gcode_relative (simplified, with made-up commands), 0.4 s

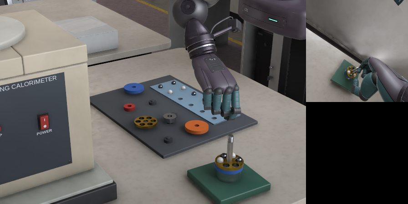R 485 322 138, 1 1 -100, 1 100 1, 9, tips 17 30 106, 18 64 108, 6 43 74, -10 40 66, -21 39 59. Base. Camera 1063 1105 631, -42 -80 -43, -88 47 -1

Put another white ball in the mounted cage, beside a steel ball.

G91 G1 X-60.5 Y-70.4 Z-6.2 A-0.1 B0.1 C9.1 S8.5
